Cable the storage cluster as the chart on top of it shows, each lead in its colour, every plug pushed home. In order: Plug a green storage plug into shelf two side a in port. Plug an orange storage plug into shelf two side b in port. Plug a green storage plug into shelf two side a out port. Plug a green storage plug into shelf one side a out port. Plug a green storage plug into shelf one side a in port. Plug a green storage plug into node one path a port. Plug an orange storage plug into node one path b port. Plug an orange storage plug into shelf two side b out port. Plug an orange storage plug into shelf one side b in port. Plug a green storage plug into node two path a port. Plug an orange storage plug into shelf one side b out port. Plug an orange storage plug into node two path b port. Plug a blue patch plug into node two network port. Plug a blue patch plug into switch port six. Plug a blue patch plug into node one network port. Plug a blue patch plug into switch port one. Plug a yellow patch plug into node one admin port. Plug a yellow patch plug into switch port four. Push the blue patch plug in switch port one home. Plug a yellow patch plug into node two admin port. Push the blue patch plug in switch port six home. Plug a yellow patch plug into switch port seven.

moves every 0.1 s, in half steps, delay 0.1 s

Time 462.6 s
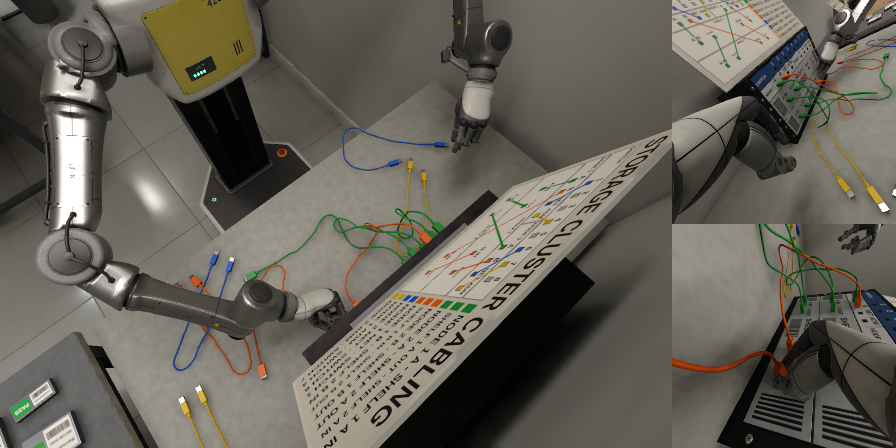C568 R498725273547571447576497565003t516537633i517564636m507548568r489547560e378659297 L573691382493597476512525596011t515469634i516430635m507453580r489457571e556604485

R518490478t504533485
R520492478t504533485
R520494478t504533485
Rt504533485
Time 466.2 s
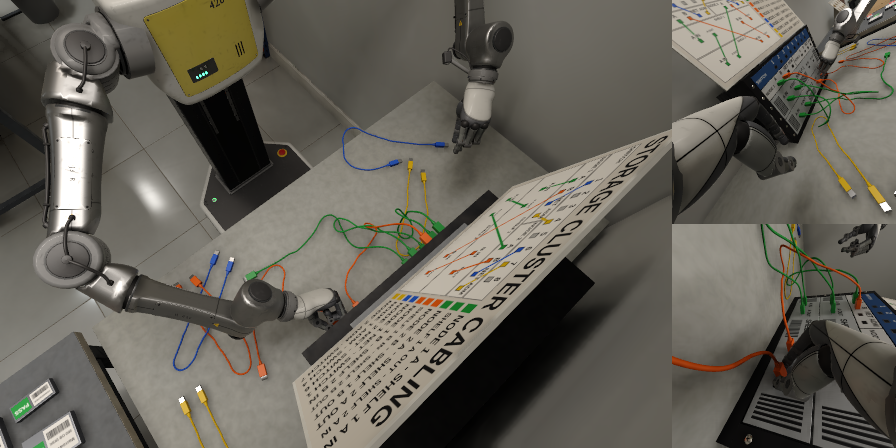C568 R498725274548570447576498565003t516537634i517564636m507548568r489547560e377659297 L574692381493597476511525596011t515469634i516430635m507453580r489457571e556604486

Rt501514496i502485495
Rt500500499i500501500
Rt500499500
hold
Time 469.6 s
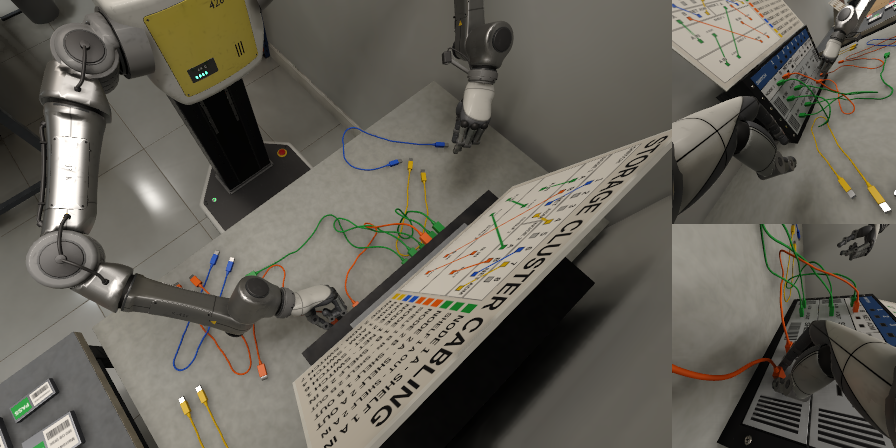C568 R497724275548570447575498566003t516535634i518563635m507547577r489544568e375657296 L573692381493597476511525596011t515469634i516430635m507453580r489457571e556604486

Rt504535485m500500497r500500497
Rt504535485m500500497r500500497
Rt504535485m500500497r500501497
R502498500t505535484m500500497r500501497
R504498496t505535484m500500497r500501497
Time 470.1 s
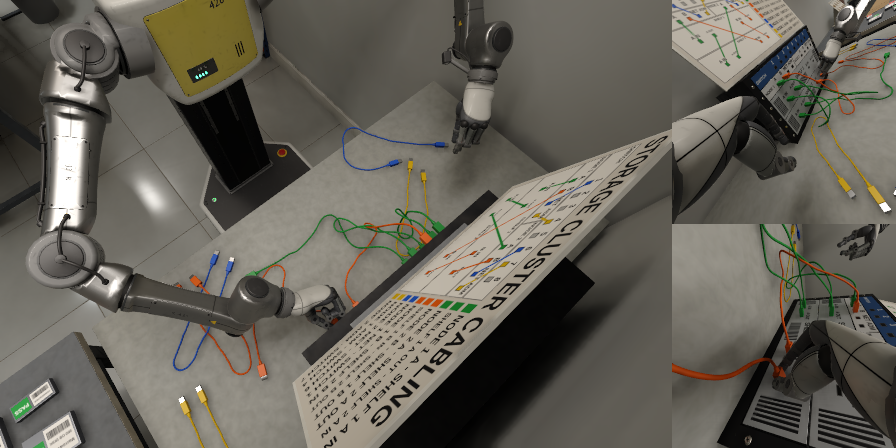C568 R497724275548570447575498566004t516535634i518563635m507547573r489544564e375657296 L573692381493597476511525596011t515469634i516430635m507453580r489457571e556604486

R508500490t505534485m500500497
R510500486t505534485m500500497r500501498
R510500488t505534485m500501498
R510500490t505534485m500501498r500502499
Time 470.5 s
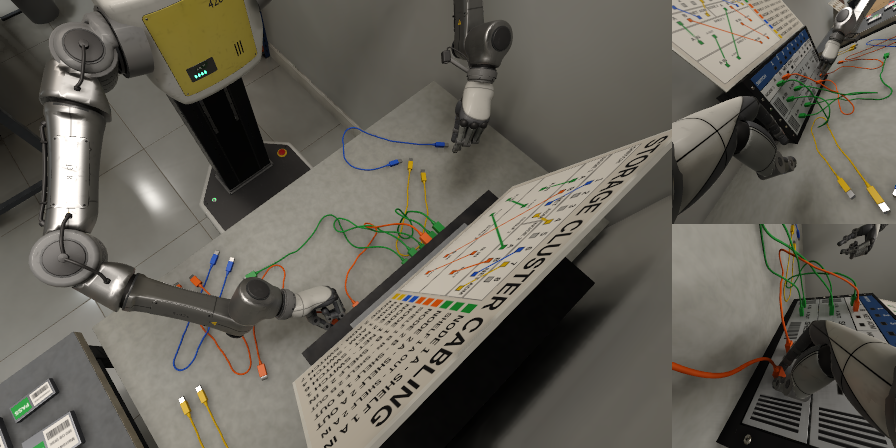C568 R497724275548570447575498566003t516535634i518563635m507547569r489545561e376658297 L573691381493597476512525596011t515469634i516430635m507453580r489457571e556604486

R508500490t505534485m500501499
Rt504534485i506468484m500501499
Rt504534485
R506500488t504534485
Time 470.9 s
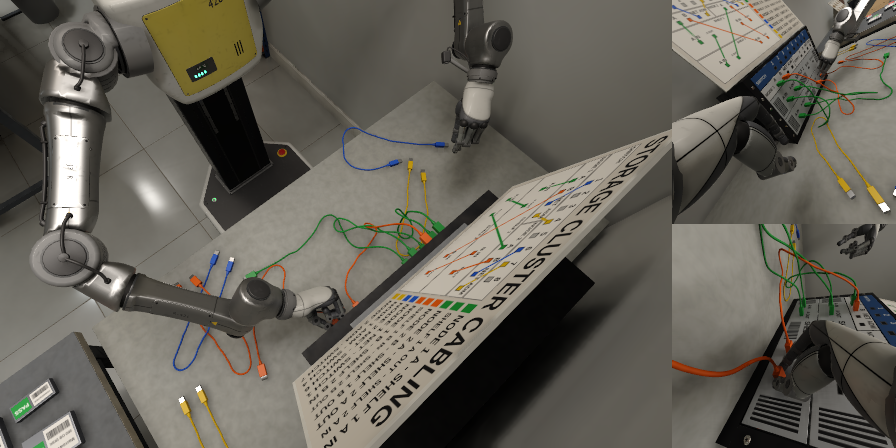C568 R497724275548570447575498566004t516536634i517563635m507549568r489547560e376658297 L573692381493597476511525596011t515469634i516430635m507453580r489457571e556604486

R506500486t504534485
R506498486t504534485i507468483
R510496488t504533485
R512498490t504533485
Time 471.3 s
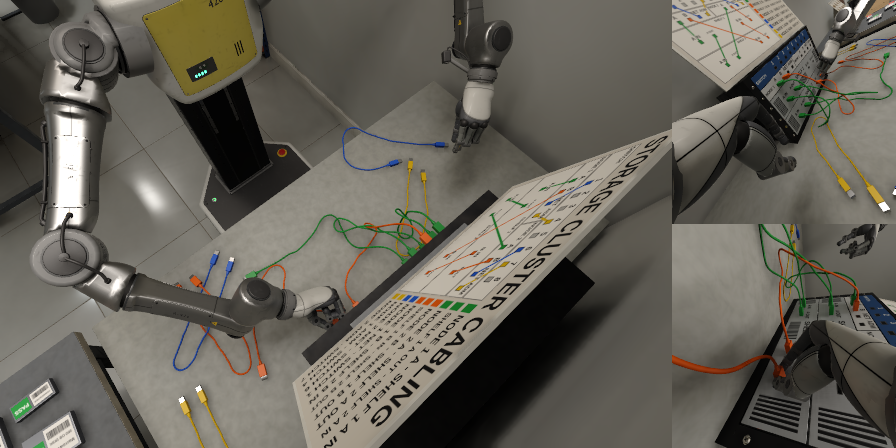C568 R497724275548570447575498566004t516536634i517563635m507549568r489547560e376658297 L573692381493597476511525596011t515469634i516430635m507453580r489457571e556604486

R514502492t504534485
R512504492t504534485
R508506488t504535485i506469484
R506506486t504535485
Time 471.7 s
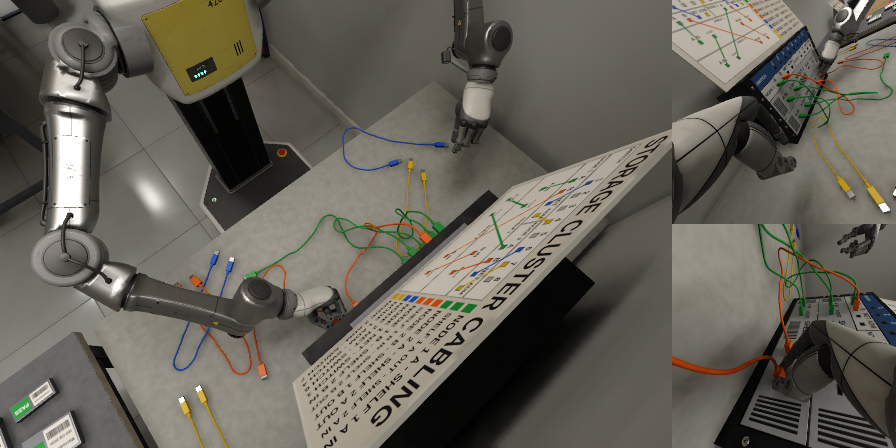C568 R498724275548570447576498566005t516535634i517562635m507549568r489547560e377658296 L573691381493597476512525596011t515469634i516430635m507453580r489457571e556604486

R504502484t504535485
R506500486t504535485
R510498488t504534485
Rt504534485
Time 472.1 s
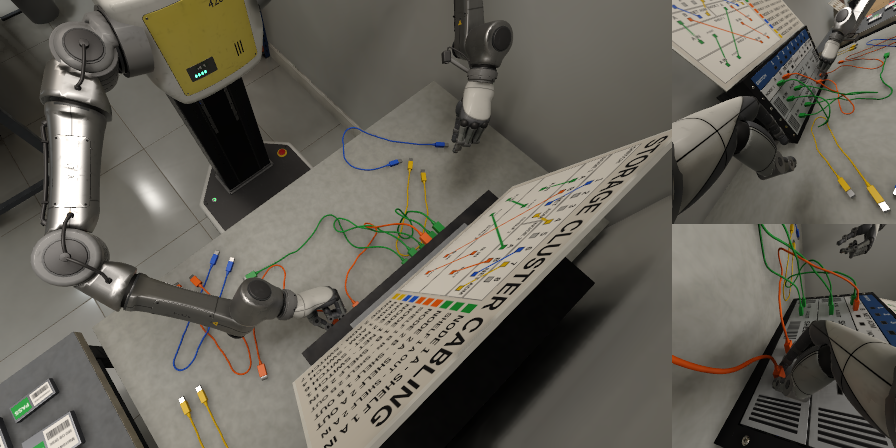C568 R498724275548570447575498566004t516535634i518562635m507549568r489547560e377658297 L573692381493597476511525596011t515469634i516430635m507453580r489457571e556604486

R510502488t504535485
Rt504534485
Rt504535485
Rt504535485
Rt504535485
R508502488t504535485
R504500494t504535485
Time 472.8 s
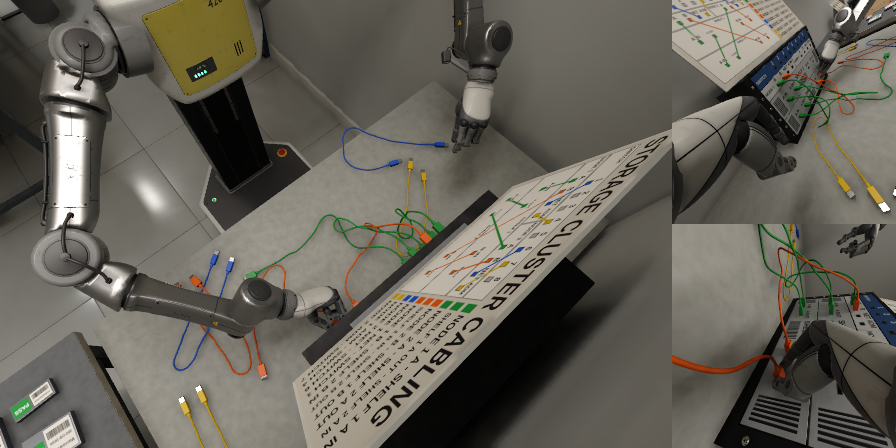C568 R498724275548570447575498566004t516535634i518562635m507549568r489547560e377658297 L573692381493597476511525596011t515469634i516430635m507453580r489457571e556604486

R498498502t504534485
R496498504t504535485
Rt504535485
Rt504535485
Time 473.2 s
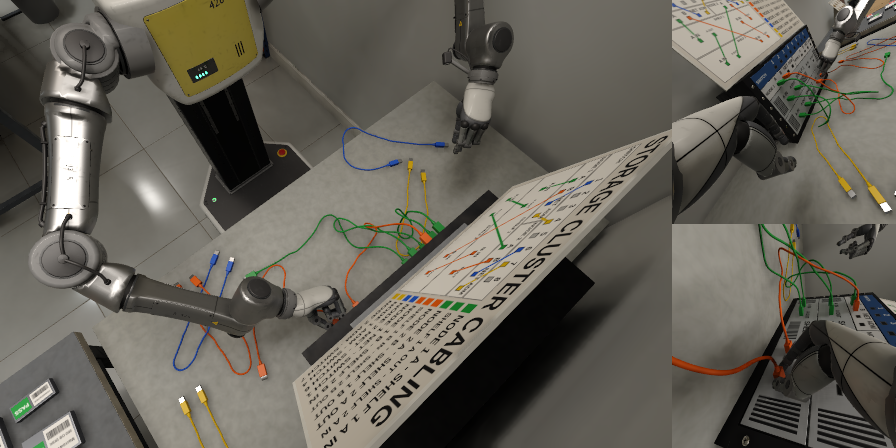C568 R498724275548570447576498565005t516535634i518562635m507549568r489547560e376657296 L574692381493597476511525596011t515469634i516430635m507453580r489457571e556604486

Rt504535485
Rt504535485
R500500500t504535485
R502500498t504535485
R506502494t504535485
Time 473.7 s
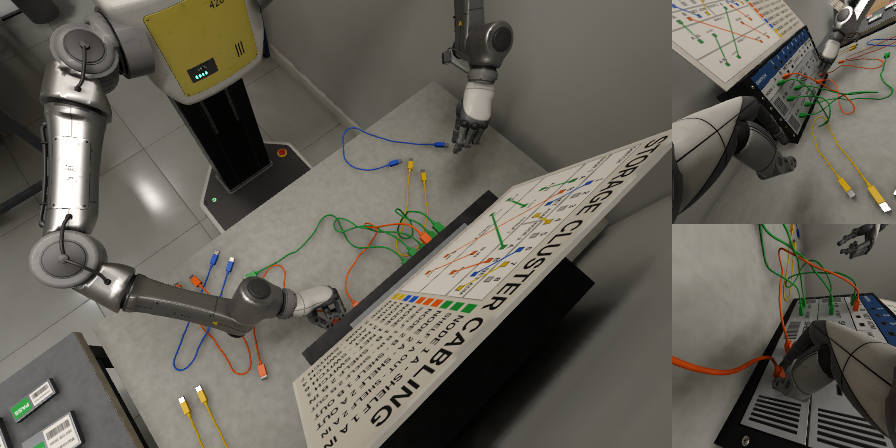C568 R498724275548570447576498566005t516535634i518562635m507549568r489547560e376657296 L573692381493597476511525596011t515469634i516430635m507453580r489457571e556604486

R508504492t504535485
R506504490t504535485
R504504488t504535485
R506502488t504535485
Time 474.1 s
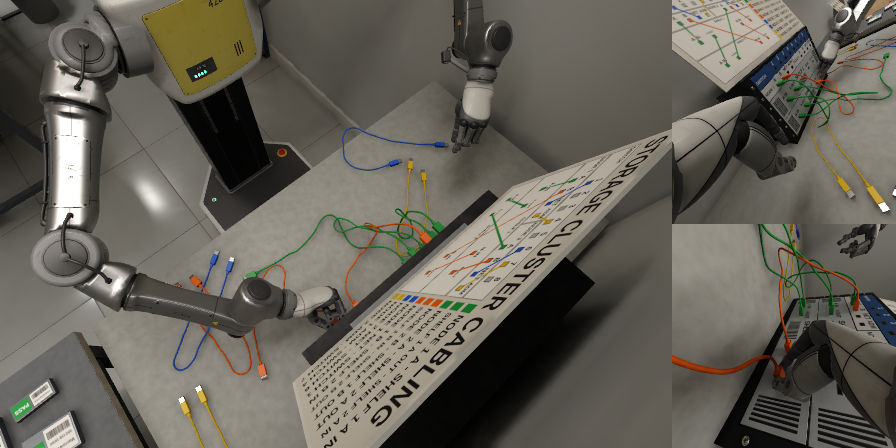C568 R498724275548570447575498566004t516535634i518562635m507549568r489547560e377658297 L573691381493597476512525596011t515469634i516430635m507453580r489457571e556604486

R508500490t504534485
R510502490t504534485
R512504492t504535485
R512506490t504535485
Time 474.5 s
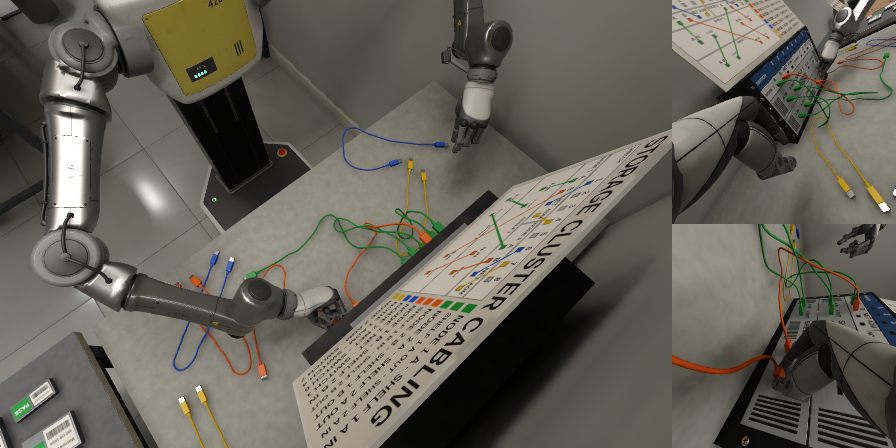C568 R498724275548570447576498566005t516535634i518562635m507549568r489547560e377658297 L573691381493597476512525596011t515469634i516430635m507453580r489457571e556604486

R510508488t504535485
R508508486t504535485
R508506484t504535485
Rt504535485
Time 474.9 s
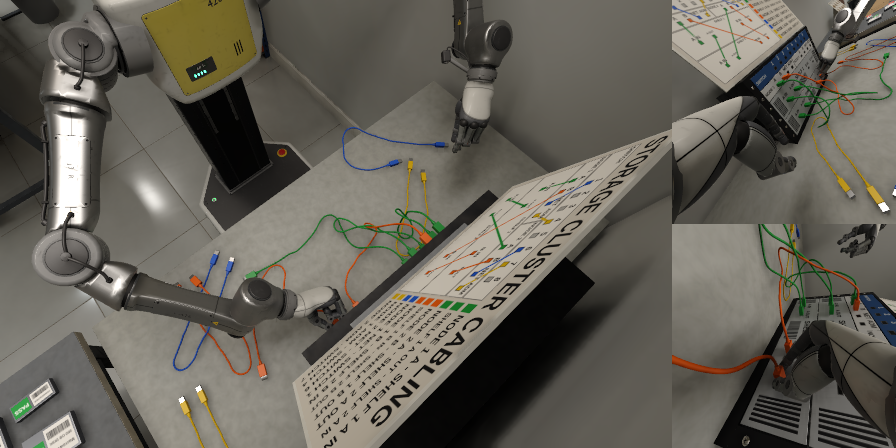C568 R498724275548570447575498566004t516535634i518562635m507549568r489547560e377658297 L573691381493597476511525596011t515469634i516430635m507453580r489457571e556604486

R510506488t504535485
Rt504535485
Rt504535485
Rt504535485
Rt504535485
Rt504535485
R506502494t504535485
R498500502t504535485
R496498504t504535485
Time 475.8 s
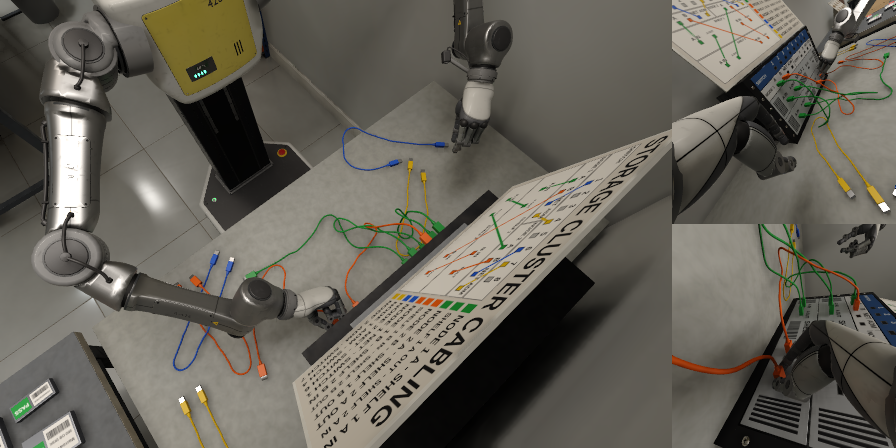C568 R498724275548570447576498566005t516535634i518562635m507549568r489547560e377658297 L573692381493597476511525596011t515469634i516430635m507453580r489457571e556604486

Rt504535485
Rt504535485
Rt504535485
Rt504532487i505471486
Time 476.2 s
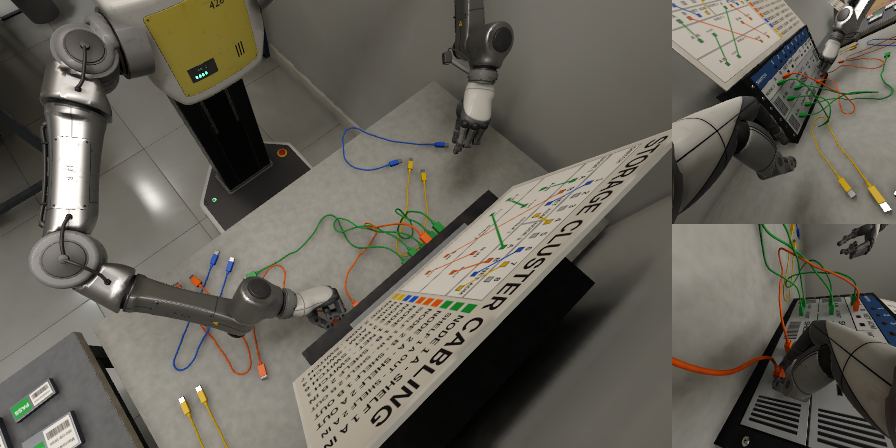C568 R498724275548570447576498566005t516535634i518562635m507549568r489547560e376657296 L574692381493597476511525596011t515469634i516430635m507453580r489457571e556604486

Rt501515495i502486495
Rt500499500i501500500
Ri500501500
hold
Rt500500499i499500500
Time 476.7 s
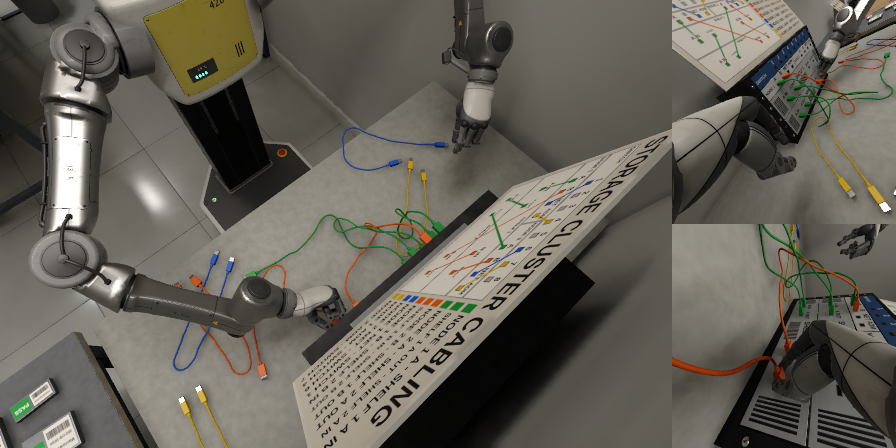C568 R498724275548570447575498566008t515532634i518564635m507549568r489547560e376657296 L573692381493597476511525596011t515469634i516430635m507453580r489457571e556604486

Rt500499500i500501500
Rt500497500i500504500
Ri500504499
Rt500499500m500500502r500499502
R498498502i499502500r500498505
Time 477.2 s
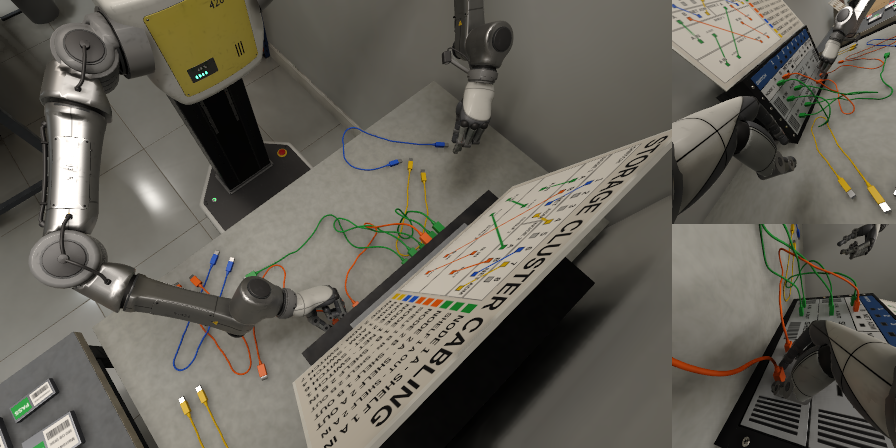C568 R498724275548570447575498566013t515530634i518568635m507549568r489547560e376657296 L573692381493597476511525596011t515469634i516430635m507453580r489457571e556604486

R490490510t500501500m500498508r500499506
R480480520t500501500i499501501m500499505r500499506
R466472528t500501500m500499508r500499505
R456468533500502500500t500501500m500500506r500498504
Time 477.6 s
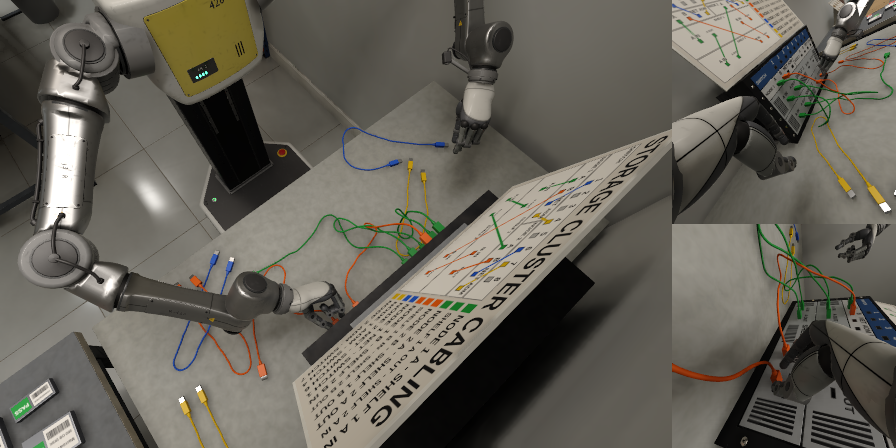C568 R495721278548570447575498566012t515530634i517570635m507547574r489545567e374654296 L573692381493597476511525596011t515469634i516430635m507453580r489457571e556604486

R446474513500506500500r500499503
R436490485502512502500
R421504459502518502500r500500501
R409510443500522502500
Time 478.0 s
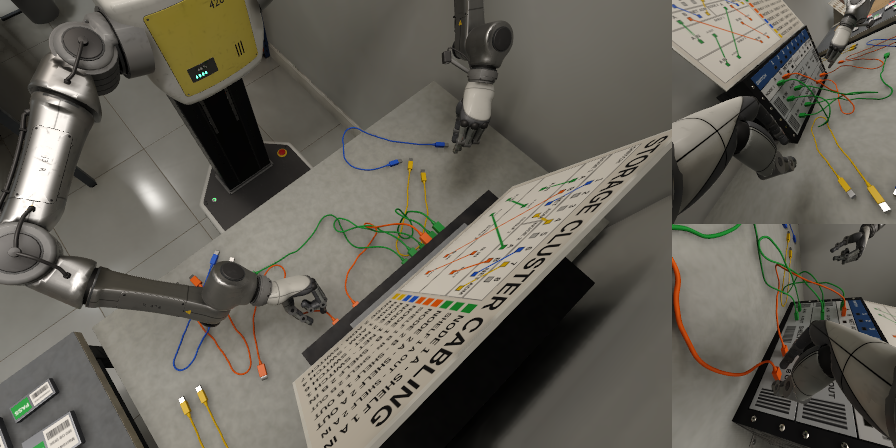C568 R483717278544570444580498560011t515531634i517570636m507547579r489544571e365644294 L573692381493597476511525596011t515469634i516430635m507453580r489457571e556604486

R403512435500524502500
R401512431500526502500m500500501
R407512437500524500500
R417512445500520500500
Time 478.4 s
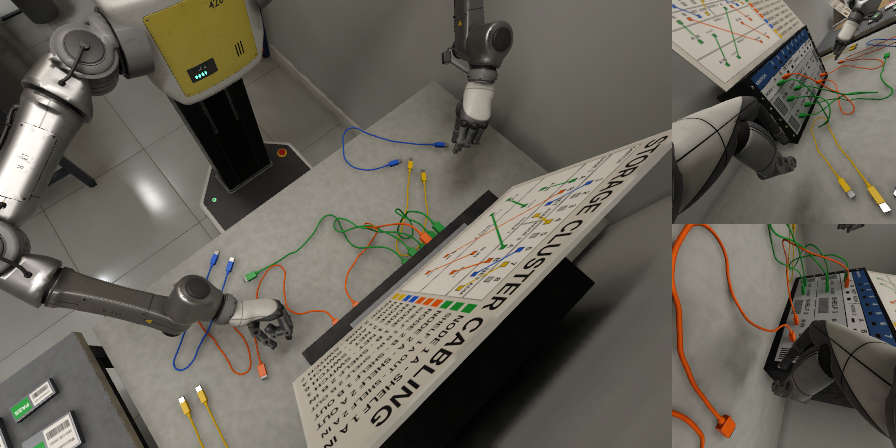C568 R459721262531571437590499543011t515531634i517570636m507547580r489544571e347644298 L573692381493597476511525596011t515469634i516430635m507453580r489457571e556604486

R435510457500516502500
R458504471498512502500
R478502486
R490500496500502500500
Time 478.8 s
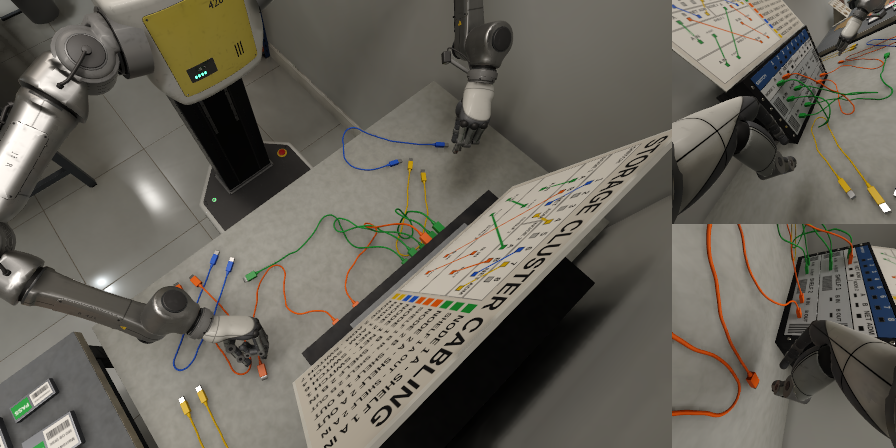C568 R449722255525571434594500535011t515531634i517570636m507547580r489544571e341644300 L573692381493597476511525596011t515469634i516430635m507453580r489457571e556604486

hold
hold
R502514494i500501500
R504534484498502500500t500498500i500502500
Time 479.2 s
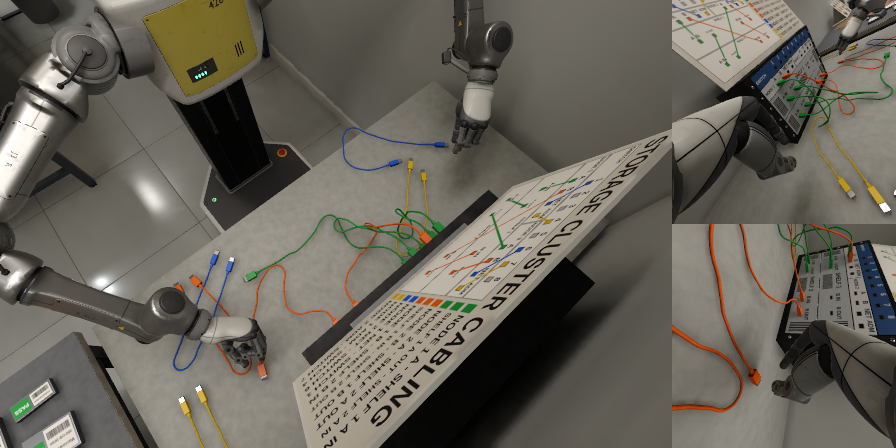C568 R448723255525571434594499535011t515531634i517570636m507547580r489544571e340645301 L573692381493597476511525596011t515469634i516430635m507453580r489457571e556604486

R506550478
R508554478
R504548488
R500534496
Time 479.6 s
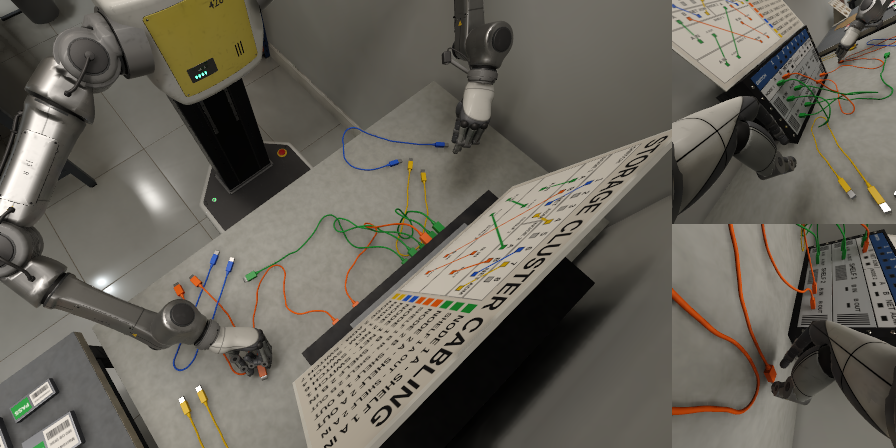C568 R450734250524571434594500534014t515529634i517571636m507547580r489544571e343657302 L573692381493597476511525596011t515469634i516430635m507453580r489457571e556604486

R498516500
hold
Ri500501500
hold
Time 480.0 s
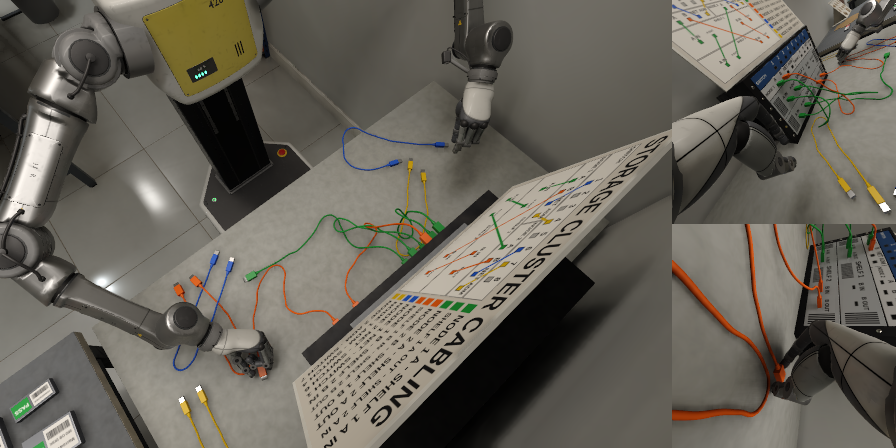C568 R450737249524570433594500534014t515529634i516571635m507547580r489544571e344663304 L573692381493597476511525596011t515469634i516430635m507453580r489457571e556604486

Rt500502500i500499500
Rt501505500i501496500
hold
Rt501505500i501495500
R498502502t501505500i501494500
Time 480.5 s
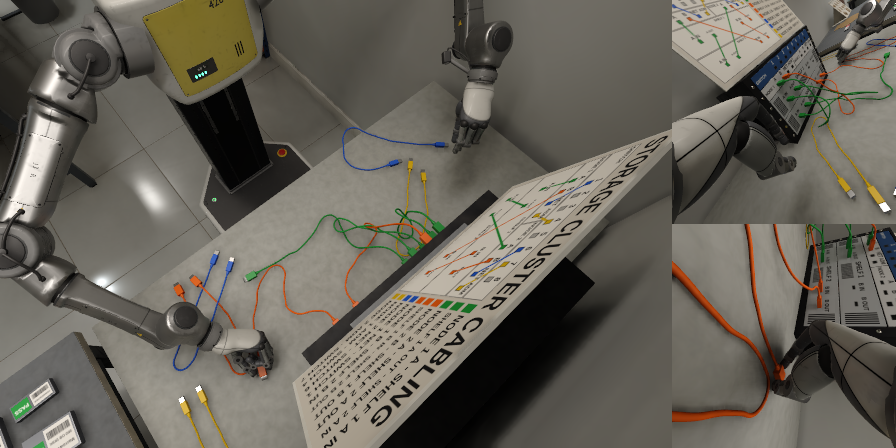C568 R450737250524570433594500534010t516533634i516570636m507547580r489544571e344663304 L573692381493597476511525596011t515469634i516430635m507453580r489457571e556604486

hold
Rt501505500i501493500
Rt501505500i501491499
Rt501506500i501490499
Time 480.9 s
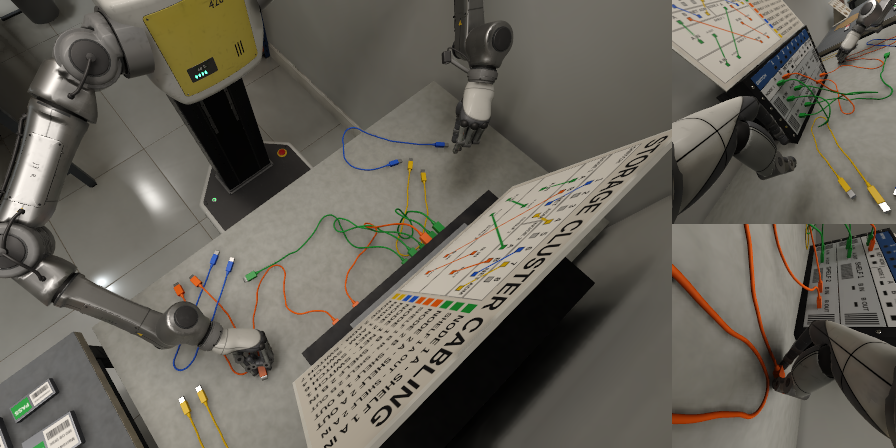C568 R450736250525570433594500534006t516535635i516568637m507547580r489544571e344663304 L573692381493597476511525596011t515469634i516430635m507453580r489457571e556604486

Rt501507498i502490497
Rt502517494i504481493m500500497r500500498
Rt503526489i505472488r500500497
R496502502t503528488i505470486m500500496r500500497
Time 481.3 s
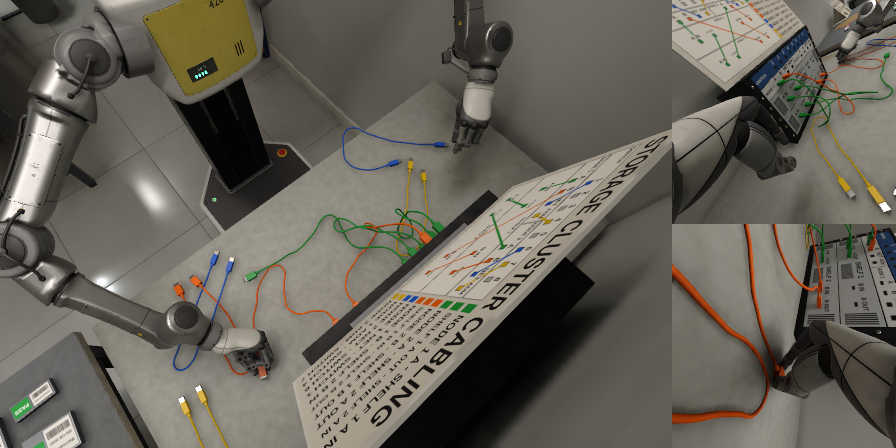C568 R450736250525570433594499534003t516538634i518566637m507547578r489544569e344663304 L573692381493597476511525596011t515469634i516430635m507453580r489457571e556604486

R494492502t503527489i505469487m500500497r500500497
R496480504t503526489i504469486m500500497r500500497
R498470502t502524491i503472489m500500497r500500497
R498470502t502516494i504480493m500500497r500500497
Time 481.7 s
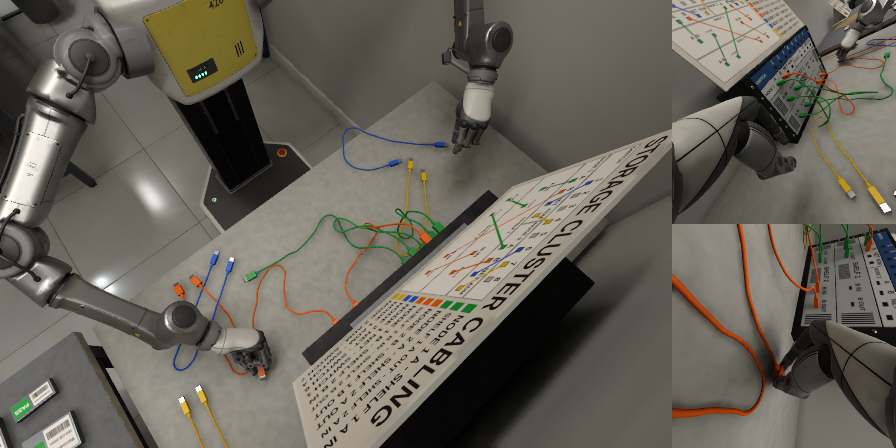C568 R450734250524570433594500534002t516538634i517566636m507547575r489544566e343660303 L573692381493597476511525596011t515469634i516430635m507453580r489457571e556604486

R498482502t501513496i502484495m500500497r500501497
R500492500t501513496m500500497r500501497
Rt502514496m500500497r500501497
Rt502514496m500500497r500501498
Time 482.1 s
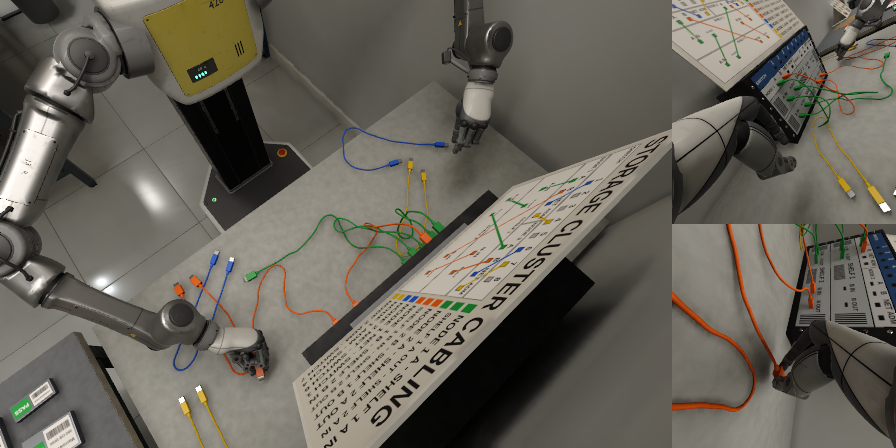C568 R450731250524570433594500534004t516537635i517565636m507547571r489545562e343656302 L573692381493597476511525596011t515469634i516430635m507453580r489457571e556604486

R498494502t502516495i503482494m500501497
R498478504t502518494i503481493r500502499
R502460506t502519494
R520454522500496500500t502519494
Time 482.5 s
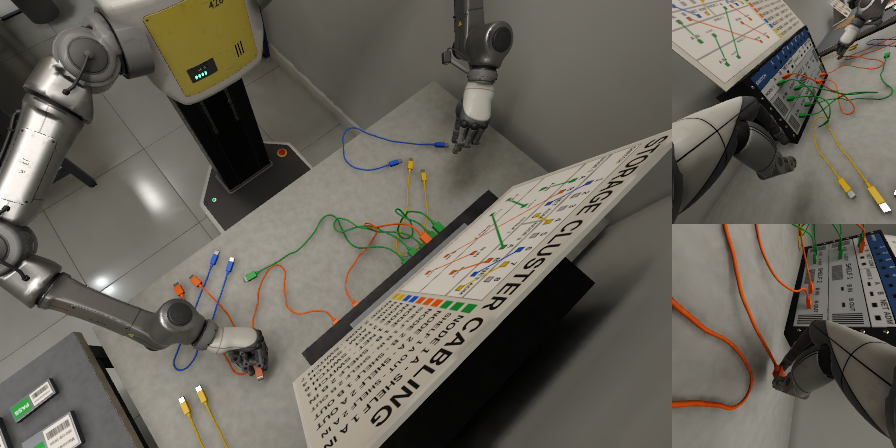C568 R450728250524570433594500534004t516536635i517565636m507548568r489546561e343654301 L573692381493597476511525596011t515469634i516430635m507453580r489457571e556604486

R539456539502492498500t502519494
R561458561502486498500
R577456575502482496500
R585452583502482496500t503521493i504480493
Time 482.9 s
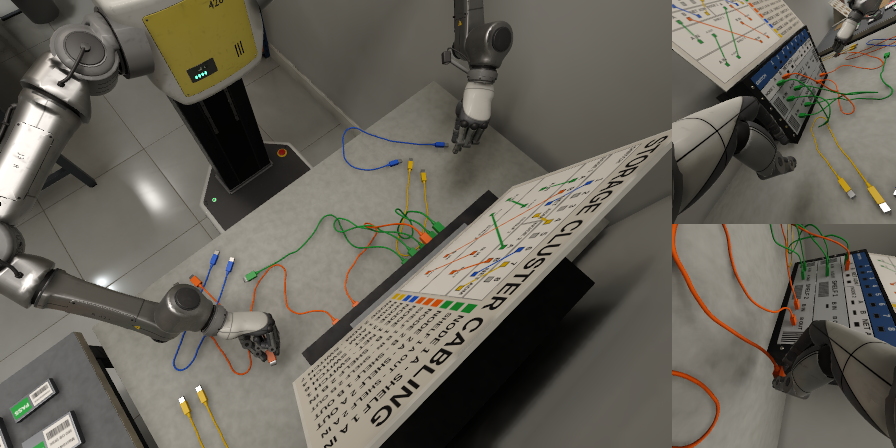C568 R461719260530571436591498541004t516537635i517565636m507548568r489547560e347643298 L573692381493597476511525596011t515469634i516430635m507453580r489457571e556604486

R585452585502482496500t502519494i503481494
R585452585502480496500t502519494
R585454585502480496500t502518494i502481493
R581454581502482496500t502518494
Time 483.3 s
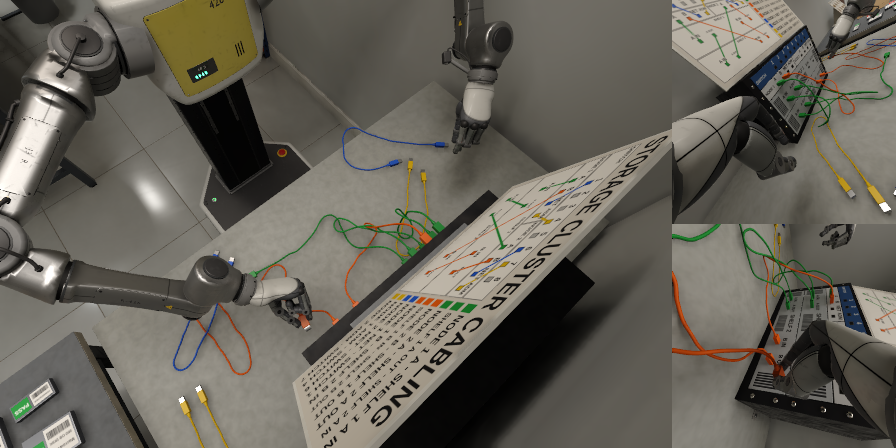C568 R480709278541570442584495553004t516537635i517565637m507548568r489547560e360635294 L573692381493597476511525596011t515469634i516430635m507453580r489457571e556604486

R573458575502484496500
R557466559502486498500
R541476541502490498500
R524484524502494498500
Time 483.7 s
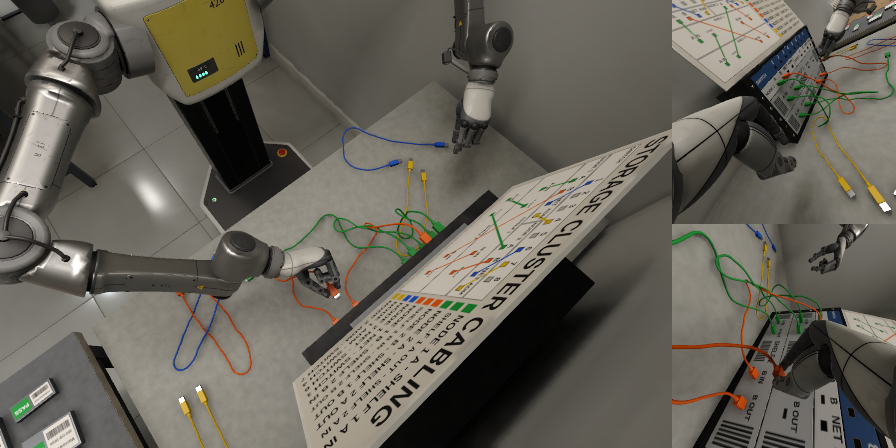C568 R495701292548570447578493562004t516537635i517565636m507548568r489547560e374628293 L574692381493597476511525596011t515469634i516430635m507453580r489457571e556604486

R518490512500496498500
R524494496500498498500
R534498480500498498500
R534502472
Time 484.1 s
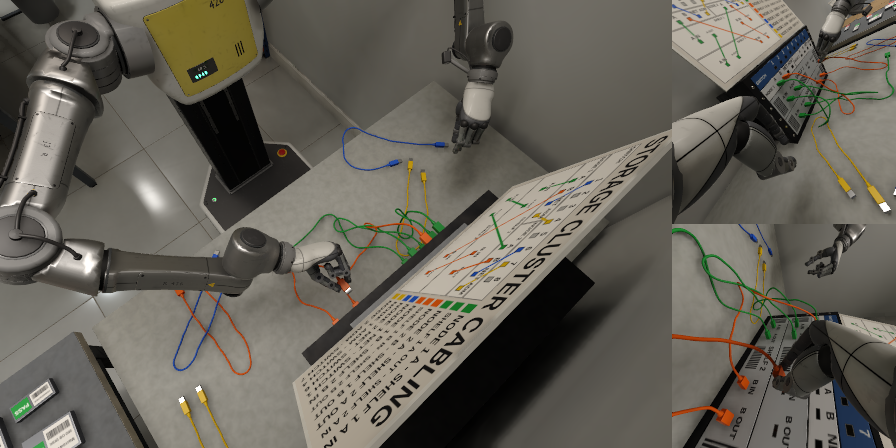C568 R501700294550570449576492564004t516537635i517565636m507548568r489547560e379628293 L573692381493597476511525596011t515469634i516430635m507453580r489457571e556604486

R528504470t503520493i504479493
R514500482t502519493i503481493
Rt503520493i504479492
Rt503518494i503481493
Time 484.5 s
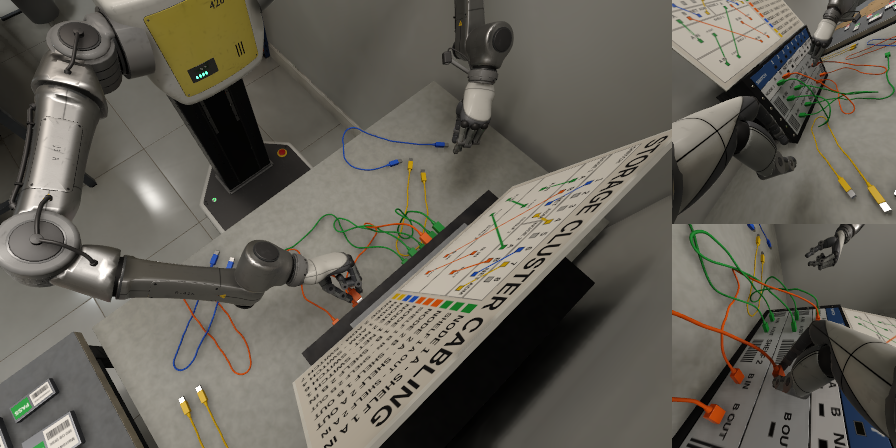C568 R506701288551570449576492565004t516537635i517565636m507548568r489547560e383633293 L574692381493597476511525596011t515469634i516430635m507453580r489457571e556604486

Rt503518494i503481493
Rt503518494
hold
R500498500502498504500
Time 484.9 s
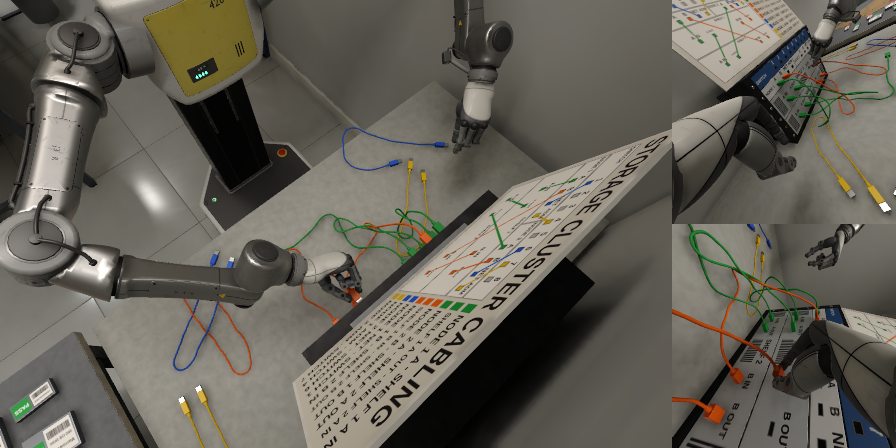C568 R506700289551569449576492565004t516537635i517565636m507548568r489547560e383633293 L574692381493597476511525596011t515469634i516430635m507453580r489457571e556604486

R502498500504498508500
R502498500504498510500t503520493i503480492
R502496496504498508500t503518494i503481494
R504496492504498506500
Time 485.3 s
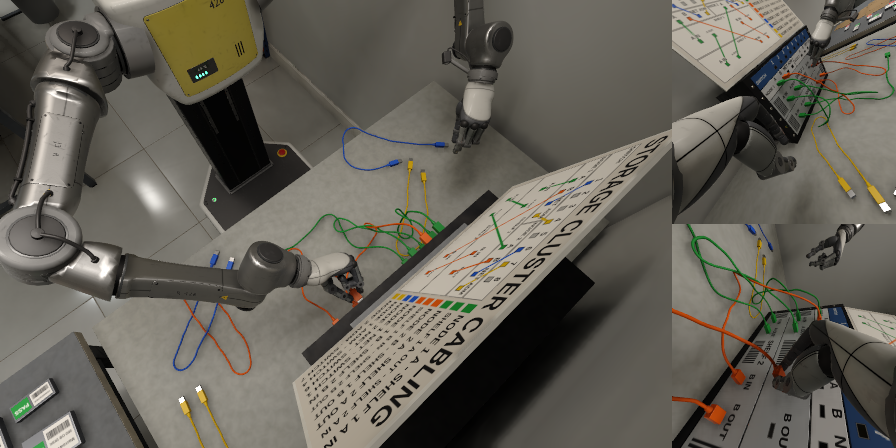C568 R507701288548573452575494566004t516537635i517565636m507548568r489547560e385629293 L573692381493597476511525596011t515469634i516430635m507453580r489457571e556604486

R506498490
R506500490t503518494i503481493
R506500492
Rt503520493i503479492
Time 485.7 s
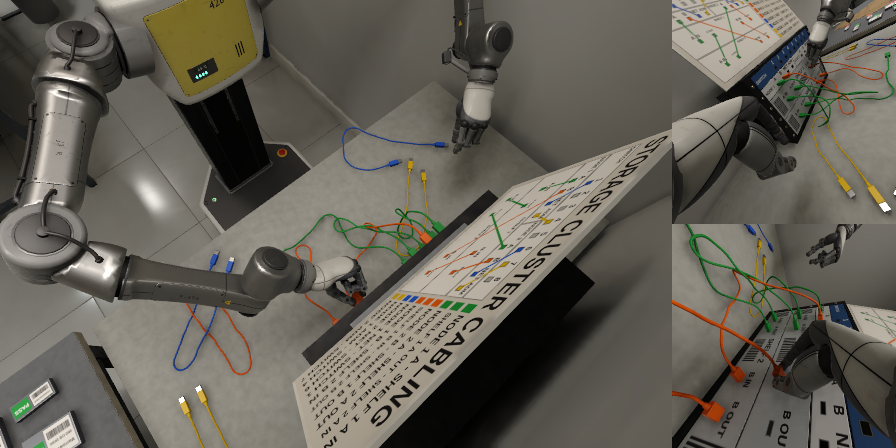C568 R508701286547575453575495566004t516537635i517565636m507548568r489547560e388629293 L573692381493597476511525596011t515469634i516430635m507453580r489457571e556604486

Rt504524491i504476490
Rt504527489i505473488
Rt505530487i506470486
Rt506535484i507466483
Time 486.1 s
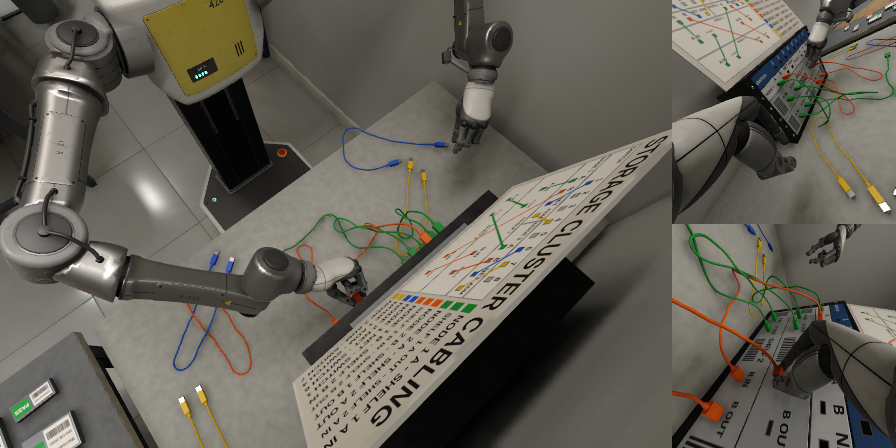C568 R508701286546575453575495566003t516537634i517565636m507548568r489547560e388629293 L573692381493597476511525596011t515469634i516430635m507453580r489457571e556604486

R504500492t506536483i507464482
R506500488t505536483
R508500486t505536483
R510502486t506535483
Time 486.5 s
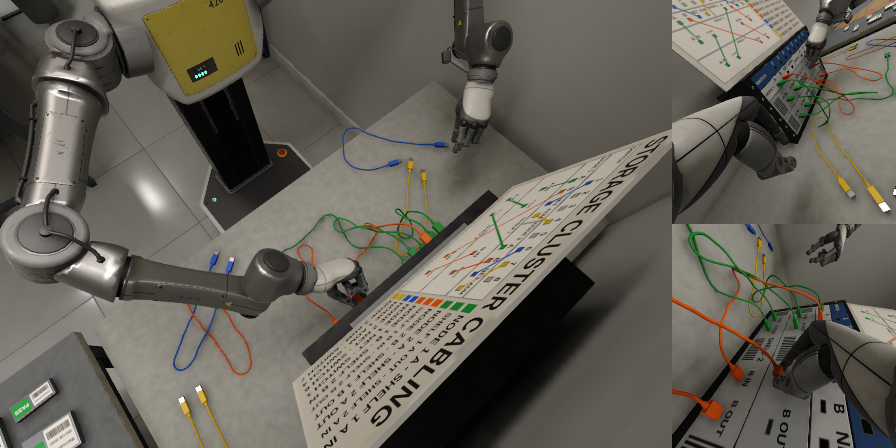C568 R509701286547575453575495566003t516538634i517565636m507548568r489547560e388629294 L573692381493597476511525596011t515469634i516430635m507453580r489457571e556604486

R508500486t506535483
Rt504535484i507463481
Rt504535484
Rt504535484
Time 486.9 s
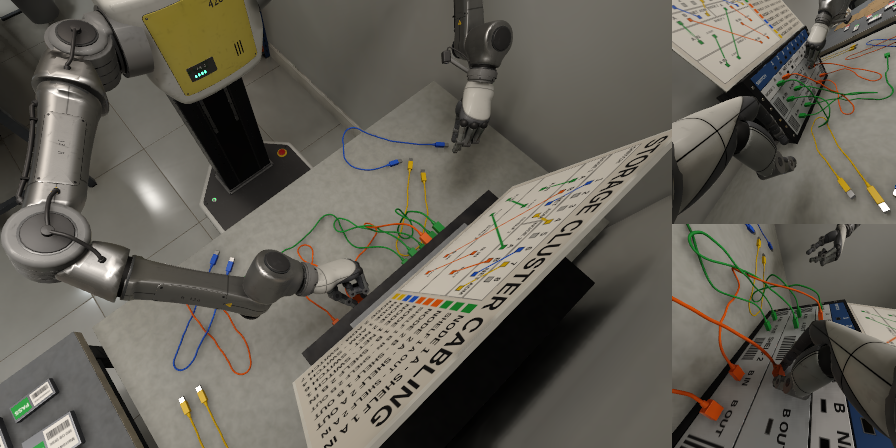C568 R509701285547575454575495566003t516537634i517564636m507548568r489547560e389630294 L573692381493597476511525596011t515469634i516430635m507453580r489457571e556604486

Rt504535484
R506500486t504535484
R504500484t504535484
R506498486t504535484
R506496492t504535484
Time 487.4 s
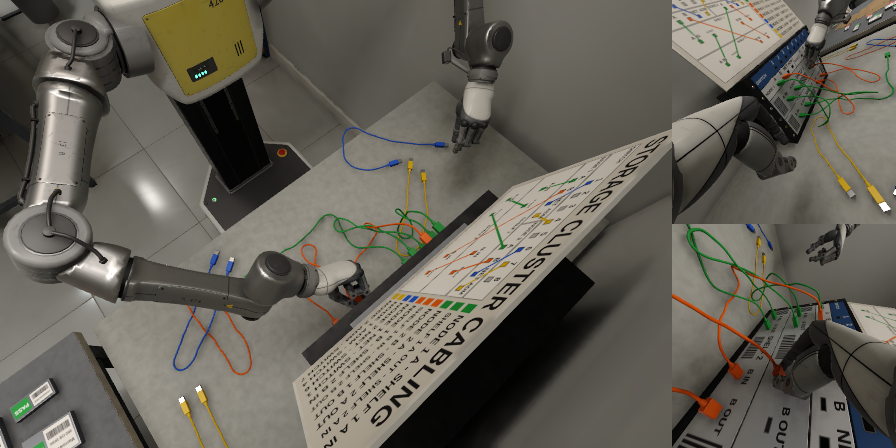C568 R510701285547575454575495566003t516538634i517565636m507548568r489547560e389630294 L574692381493597476511525596011t515469634i516430635m507453580r489457571e556604486

R508500494t504535484
R508502494t504535484
R506504492t505535484
R504506490498500500500t504535484
R502504488t504535484
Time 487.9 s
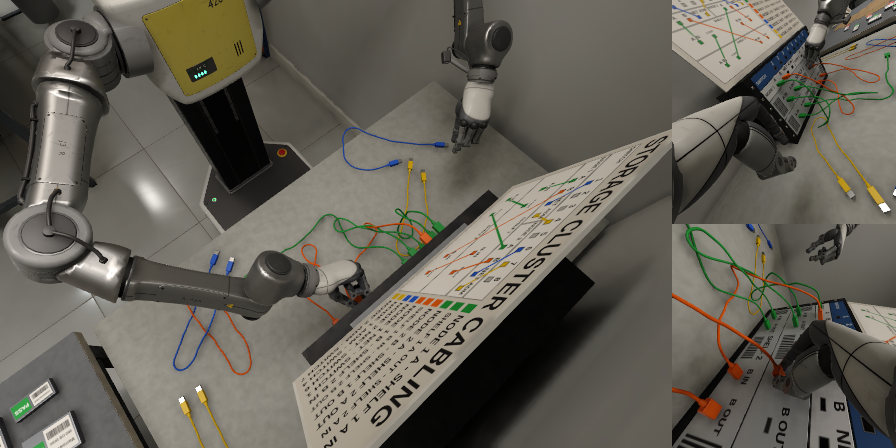C568 R510701285547575453575495566003t516537634i517564636m507548568r489547560e389630294 L573692381493597476512525596011t515469634i516430635m507453580r489457571e556604486

R502502488t504535484
R504498488t504535484
R506496490t504535484
R506500490t504535484
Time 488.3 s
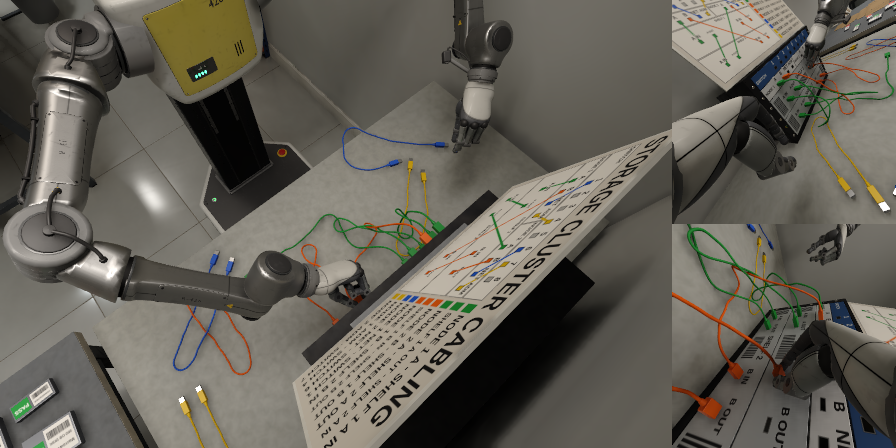C568 R510701285546575453575495566003t516538634i517565636m507548568r489547560e389630294 L573692381493597476511525596011t515469634i516430635m507453580r489457571e556604486

R506502490t504535484
Rt504535484
R506502490t504535484
Rt504535484
Rt504535484
R506502492t504535484
R500500498t504535484
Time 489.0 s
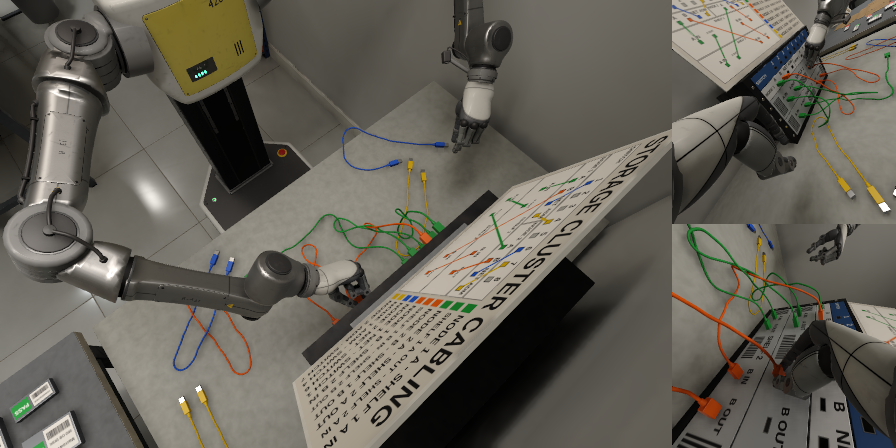C568 R510701285546575453575495566003t516537634i517564636m507548568r489547560e390630294 L573692381493597476511525596011t515469634i516430635m507453580r489457571e556604486

R496500502t504535484
R496500502t504535484
Rt504535483
R498498502t504535483
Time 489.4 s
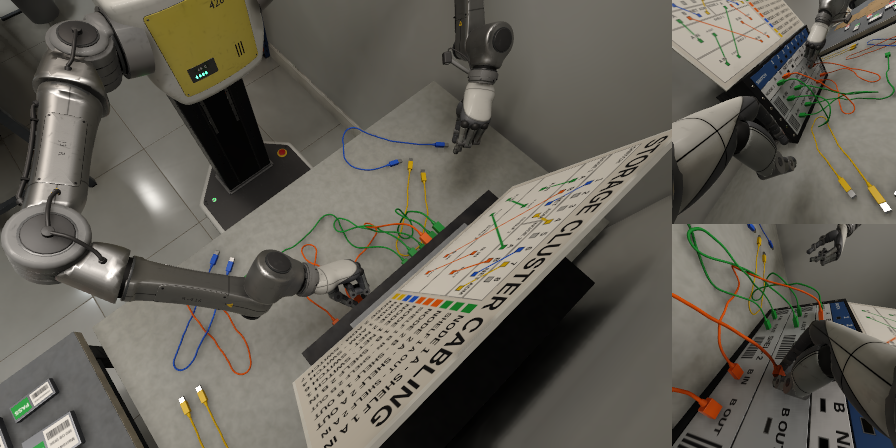C568 R509701285546575453575495566003t516537634i517564636m507548568r489547560e389629294 L574692381493597476511525596011t515469634i516430635m507453580r489457571e556604486

Rt504535484
Rt503528489i505472487
Rt501510497i502490497
Rt500500499i500501500
Rt500499500
Ri499501500
